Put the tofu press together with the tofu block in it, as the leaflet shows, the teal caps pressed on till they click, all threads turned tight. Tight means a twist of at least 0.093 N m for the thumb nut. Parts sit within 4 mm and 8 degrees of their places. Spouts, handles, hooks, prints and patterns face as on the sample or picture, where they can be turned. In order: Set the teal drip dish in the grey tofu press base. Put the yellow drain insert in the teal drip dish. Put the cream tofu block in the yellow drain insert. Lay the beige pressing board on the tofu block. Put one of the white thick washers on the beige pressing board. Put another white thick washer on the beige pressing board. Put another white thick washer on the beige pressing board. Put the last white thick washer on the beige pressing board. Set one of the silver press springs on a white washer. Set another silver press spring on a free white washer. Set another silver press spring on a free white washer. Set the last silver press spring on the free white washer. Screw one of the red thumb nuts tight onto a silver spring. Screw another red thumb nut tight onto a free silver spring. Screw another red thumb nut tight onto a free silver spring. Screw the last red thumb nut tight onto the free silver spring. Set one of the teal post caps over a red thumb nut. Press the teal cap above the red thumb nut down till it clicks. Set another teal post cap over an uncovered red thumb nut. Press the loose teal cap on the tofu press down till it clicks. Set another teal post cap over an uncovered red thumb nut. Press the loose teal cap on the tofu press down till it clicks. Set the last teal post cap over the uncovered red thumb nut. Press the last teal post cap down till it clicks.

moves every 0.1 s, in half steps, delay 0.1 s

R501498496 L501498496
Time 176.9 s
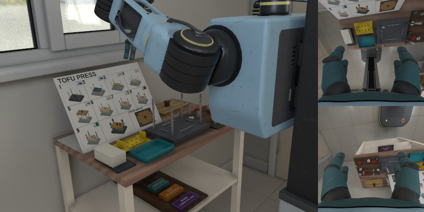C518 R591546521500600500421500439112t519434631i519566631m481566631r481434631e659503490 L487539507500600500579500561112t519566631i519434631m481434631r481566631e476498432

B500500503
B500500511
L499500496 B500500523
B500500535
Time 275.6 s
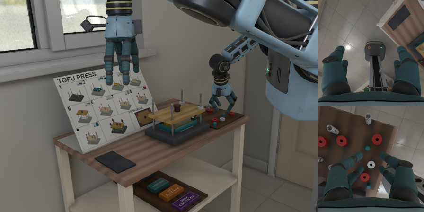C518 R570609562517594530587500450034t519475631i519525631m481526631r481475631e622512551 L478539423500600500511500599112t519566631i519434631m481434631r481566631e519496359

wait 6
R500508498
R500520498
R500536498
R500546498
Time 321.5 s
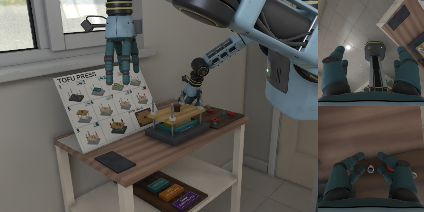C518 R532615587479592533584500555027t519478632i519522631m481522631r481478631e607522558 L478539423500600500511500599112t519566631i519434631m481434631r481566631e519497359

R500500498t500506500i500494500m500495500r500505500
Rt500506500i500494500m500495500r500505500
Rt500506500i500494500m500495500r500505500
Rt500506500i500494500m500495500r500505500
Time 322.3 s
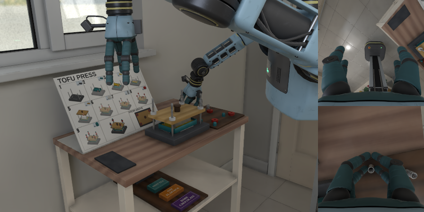C518 R532616587479592533584500555000t519493632i519508631m481516632r481485632e607522558 L478539423500600500511500599112t519566631i519434631m481434631r481566631e519497359

R502496498
R502488498r500507498
R501474496
R497450493e521494495
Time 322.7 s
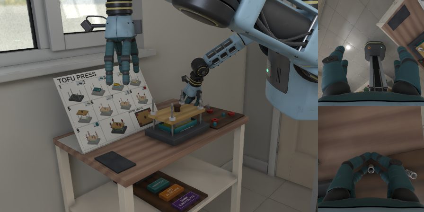C518 R532615587479592532584500555000t519494631i519507631m481515631r481486631e607522558 L478539423500600500511500599112t519566631i519434631m481434631r481566631e519497359

R488426488e525492494
R471404476e515498496
R455392463500502500500
R440388453
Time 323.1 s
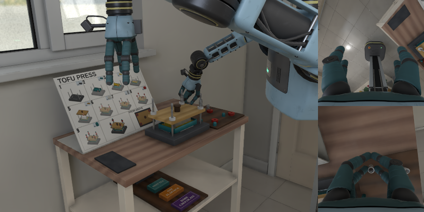C518 R530605585478592533584500555000t519494631i519507631m481515631r481486631e610521557 L478539423500600500511500599112t519566631i519434631m481434631r481566631e519497359

R435388448
R429390443
R428392441500502500500
R427398433
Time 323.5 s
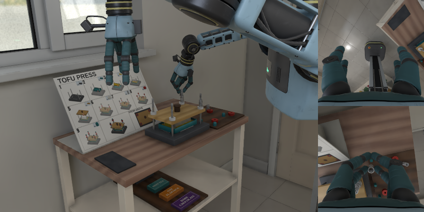C518 R520588578479592533584500554000t519494631i519507631m481515631r481486631e607522558 L478539423500600500511500599112t519566631i519434631m481434631r481566631e519496359

R428406425
R433428407500502500500
R437450392
R443474376
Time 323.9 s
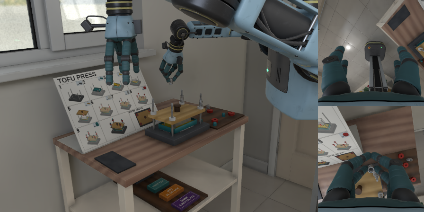C518 R508572566479592533585500553000t519494631i519507631m481514631r481486631e595525560 L478539423500600500511500599112t519566631i519434631m481434631r481566631e519496359

R446488371500502500500
R451496367
R452500370e396520477
R457508380
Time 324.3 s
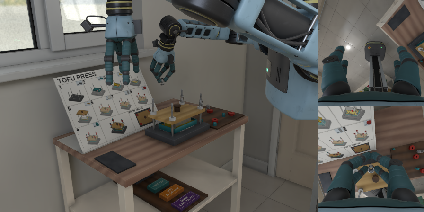C518 R499569547480592533585500552000t519494631i519507631m481514631r481486631e580529559 L478539423500600500511500599112t519566631i519434631m481434631r481566631e519496359

R464514400500502500500
R476520430
R488522458
R497518479
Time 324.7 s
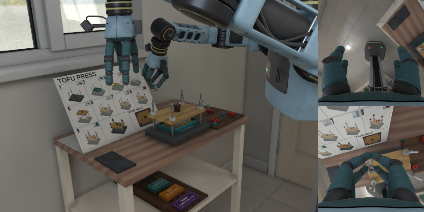C518 R492571530480592534586500552000t519494631i519507631m481514631r481486631e566532554 L478539423500600500511500599112t519566631i519434631m481434631r481566631e519497359

R501512492
R501506496
hold
hold
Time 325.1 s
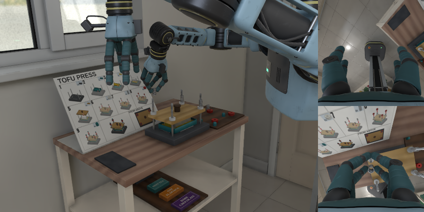C518 R492574527480592533586500551000t519494631i519507631m481514631r481486631e564533554 L478539423500600500511500599112t519566631i519434631m481434631r481566631e519497359

R502500498
hold
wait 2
R497500506
R494502513
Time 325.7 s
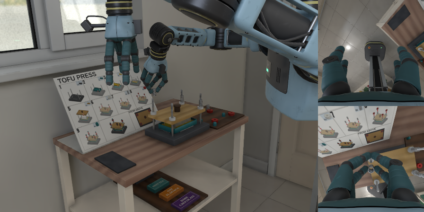C518 R491574527480592533586500551000t519494631i519507631m481514631r481486631e564533554 L478539423500600500511500599112t519566631i519434631m481434631r481566631e519497359

R492506515
R494510511
R497512506
R500512502
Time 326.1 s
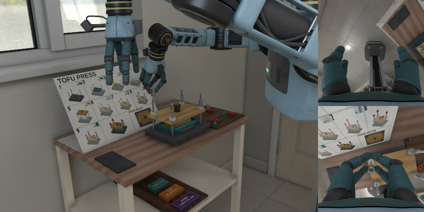C518 R490575530480592533586500551000t519494631i519507631m481514631r481486631e564533554 L478539423500600500511500599112t519566631i519434631m481434631r481566631e519497359

R502512498
R502512498
R502520498
R502530498
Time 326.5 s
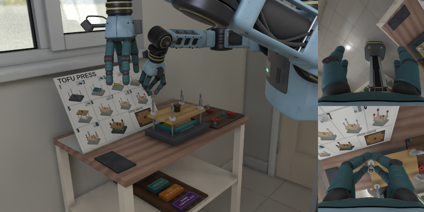C518 R490578530480592533586500551000t519494631i519507631m481514631r481486631e564534554 L478539423500600500511500599112t519566631i519434631m481434631r481566631e519497359

R502544498
R502552498
R502552498
R502548498
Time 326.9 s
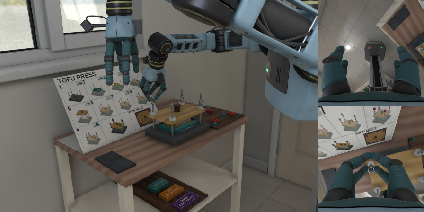C518 R490584530480592533586500551000t519494631i519507631m481514631r481486631e565535554 L478539423500600500511500599112t519566631i519434631m481434631r481566631e519497359

R502536498
R502524498
R502512498
hold
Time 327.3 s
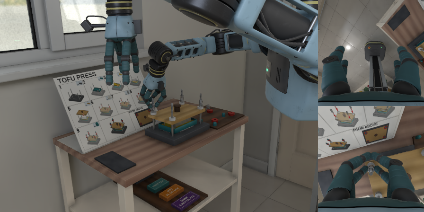C518 R490591530480592533586500551000t519494631i519507631m481514631r481486631e565537553 L478539423500600500511500599112t519566631i519434631m481434631r481566631e519497359

Rt500498500i500501500m500497499r500503499
Rt500491500i500508500m500502499r500497499
Rt500486501i500513501m500506500r500493500
Rm500506500r500493500
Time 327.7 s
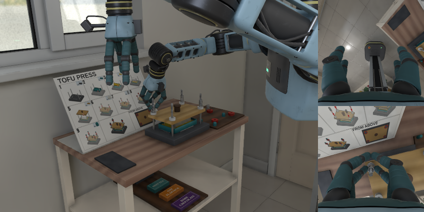C518 R490592530480592533586500551002t519491631i519509631m481515631r481485631e565538553 L478539423500600500511500599112t519566631i519434631m481434631r481566631e519497359

Rt500493500i500508500r500495500
Rr500498500
hold
hold
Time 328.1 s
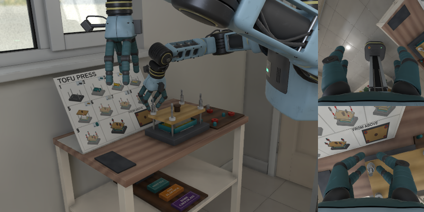C518 R490592530480592533586500551025t519479631i519520631m481521631r481479631e565538553 L478539423500600500511500599112t519566631i519434631m481434631r481566631e519497359

hold
R502490498
R502476498
R502452498
R504432501t500499500i500501500m500501500r500499500
R513420520
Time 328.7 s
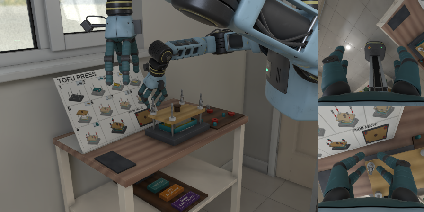C518 R490589530480592533586500551026t519479631i519521631m481521631r481479631e565537554 L478539423500600500511500599112t519566631i519434631m481434631r481566631e519497359

R528422545500502500500
R546440575
R559462597500504500500
R567484609500506500500
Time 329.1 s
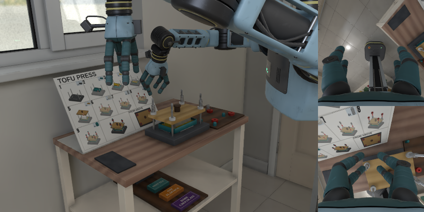C518 R493577536480592533586500551027t519478631i519522631m481522631r481478631e570533556 L478539423500600500511500599112t519566631i519434631m481434631r481566631e519497359

R570496613
R575508610502506500500
R580518605
R585528597502504500500
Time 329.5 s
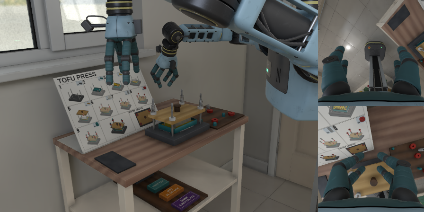C518 R504576554481592533587501549028t519478631i519522631m481522631r481478631e587528560 L478539423500600500511500599112t519566631i519434631m481434631r481566631e519497359

R590536592502504500500
R593544584500504500500
R596552579500506500500e584472482
R596558573e578478479
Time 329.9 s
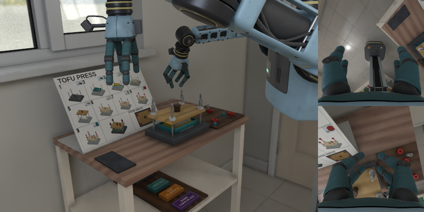C518 R518581570481592534588501547028t519478631i519522631m481522631r481478631e604522559 L478539423500600500511500599112t519566631i519434631m481434631r481566631e519497359

R597560569500506500500e568478478
R597562567
R599562567500504500500
R599562567502504500500
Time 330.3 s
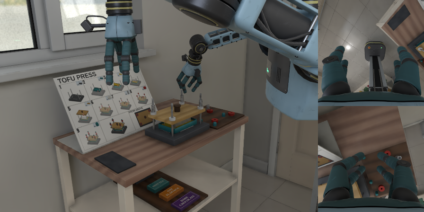C518 R533591581482592534590501544028t519478631i519522631m481522631r481478631e616518555 L478539423500600500511500599112t519566631i519434631m481434631r481566631e519497359

R596560565502504500500
R588554559502504498500
R575546551500504498500
R557534539
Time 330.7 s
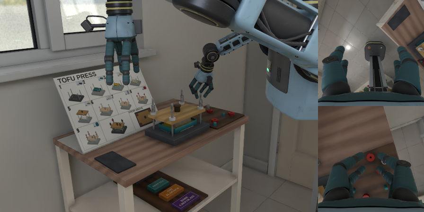C518 R548601592483592535590501543028t519478631i519522631m481522631r481478631e622515552 L478539423500600500511500599112t519566631i519434631m481434631r481566631e519497359

R539522524500502500500
R522512513
Re504504499
hold
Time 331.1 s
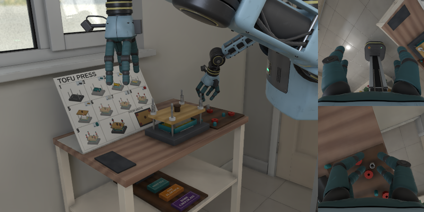C518 R556606598484592535591500541028t519478631i519522631m481522631r481478631e623514551 L478539423500600500511500599112t519566631i519434631m481434631r481566631e519497359

hold
R502498498
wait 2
R503506496
R503516496
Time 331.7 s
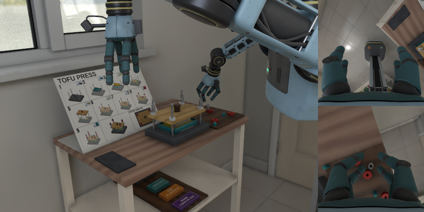C518 R556607598484592535591500541028t519478631i519522631m481522631r481478631e624515551 L478539423500600500511500599112t519566631i519434631m481434631r481566631e519497359

R503532496
R501542496
R501542496
R502532498
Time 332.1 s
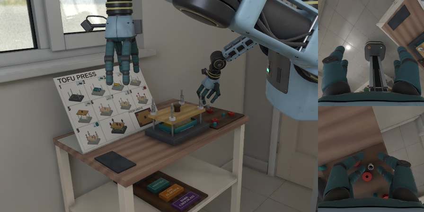C518 R556611598484592535591500541028t519478631i519522631m481522631r481478631e622516552 L478539423500600500511500599112t519566631i519434631m481434631r481566631e519497359

R502518498
hold
hold
Rt500505500i500495500m500494500r500505500
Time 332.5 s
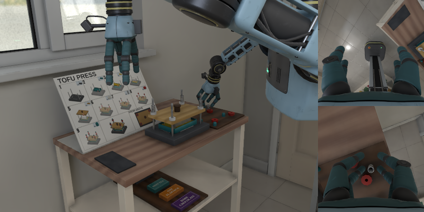C518 R556615598484592535591500541028t519478631i519522631m481522631r481478631e620517553 L478539423500600500511500599112t519566631i519434631m481434631r481566631e519497359

R500500498
Ri500495500m500494500r500505500
Rt500505500i500495500m500494500r500505500
Ri500495500m500494500r500505500
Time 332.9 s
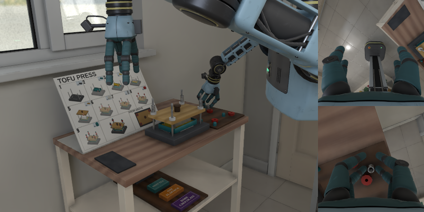C518 R556616598484592535591500541019t519483631i519518631m481517631r481482631e620517553 L478539423500600500511500599112t519566631i519434631m481434631r481566631e519497359

Rt500505500i500495500m500494500r500505500
Rt500505500i500495500m500499500r500501500
Rt500505500i500495500
Rt500505500i500495500
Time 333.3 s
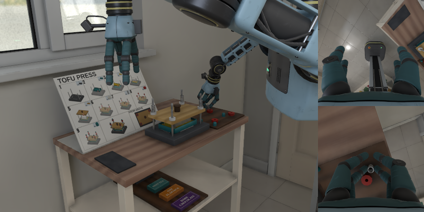C518 R556616598484592535591500541008t519488631i519512631m481513632r481485632e620517553 L478539423500600500511500599112t519566631i519434631m481434631r481566631e519497359

Rt500505500i500495500m500499499
Rt500505500i500495500
Rt500502499i500496498m500492498r500507498
R502496498t500502498i500495497m500490497r500509497
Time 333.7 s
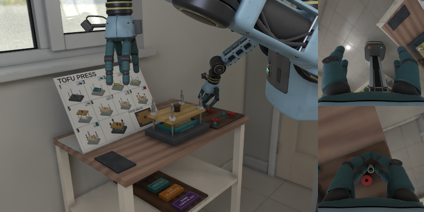C518 R556616598484592535591500541000t519494631i519507632m481514632r481485632e620517553 L478539423500600500511500599112t519566631i519434631m481434631r481566631e519497359

R502488498t500501498i500496497m500493497r500507497
R503476496t500501499i500497498
R497454490
R491432478500498500500m500493498e529486484
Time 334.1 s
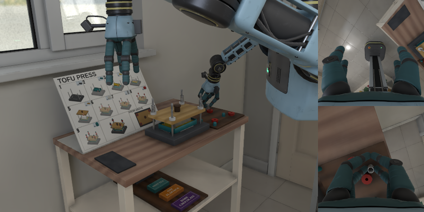C518 R556614598484592535591500541000t519493630i519506630m481513631r481486631e620516553 L478539423500600500511500599112t519566631i519434631m481434631r481566631e519497359

R478418454500496500500r500506498e533484481
R466414430500494500500e529486482
R456416411500492500500e520488487
R450420402500490500500e507490493
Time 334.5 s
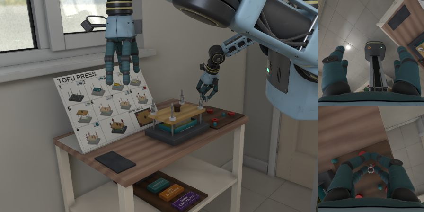C518 R552601590483592535590500543000t519493630i519507630m481513632r481486631e625514550 L478539423500600500511500599112t519566631i519434631m481434631r481566631e519497359

R447424395500490500500e498498500
R445428393500490500500e489504506
R445428391500492500500e486510512
R445428391500492500500
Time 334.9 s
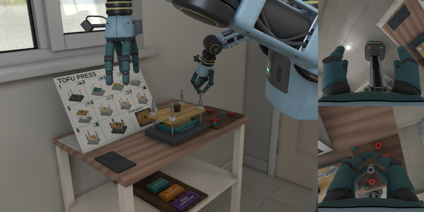C518 R544589574481592534588500548000t519493630i519507630m481513632r481486631e626513549 L478539423500600500511500599112t519566631i519434631m481434631r481566631e519497359

R445430391500492500500
R445432391500492500500
R444436389498490500500
R442442384498490500500
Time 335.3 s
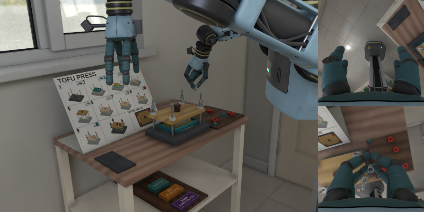C518 R535578557480592534586499552000t519493630i519507630m481513632r481486631e621515552 L478539423500600500511500599112t519566631i519434631m481434631r481566631e519497359

R440452382498490502500
R439462378500492502500
R437476378500492502500
R437486376500492500500
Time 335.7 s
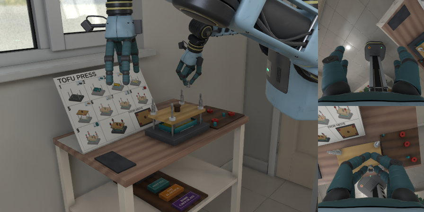C518 R525570538478592532583500556000t519493630i519507630m481513632r481486631e606520558 L478539423500600500511500599112t519566631i519434631m481434631r481566631e519497359

R437494376500490500500
R439498378500490500500e338552474
R447506391
R457512409500494502500
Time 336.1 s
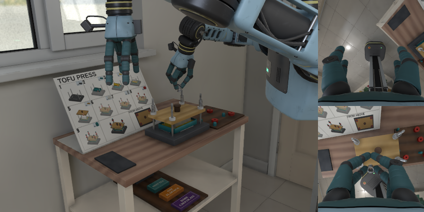C518 R514570519477592531580500560000t519493630i519507630m481513632r481486631e580530559 L478539423500600500511500599112t519566631i519434631m481434631r481566631e519496359

R473520437500494502500
R487522466
R496520485
R501514494
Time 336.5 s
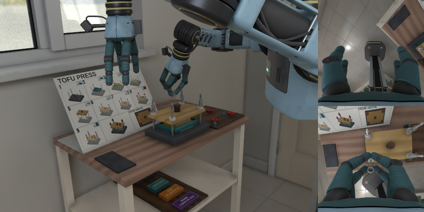C518 R509573509476592531578500562000t519493630i519507630m481513632r481486631e566535554 L478539423500600500511500599112t519566631i519434631m481434631r481566631e519496359

R502508498
hold
hold
hold
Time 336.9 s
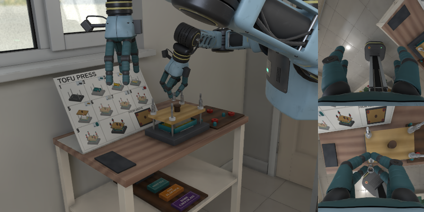C518 R509574509475592531578500562000t519493630i519507630m481513632r481486631e566535554 L478539423500600500511500599112t519566631i519434631m481434631r481566631e519496359

hold
R497500506
R492502513
R492506515
R492510513
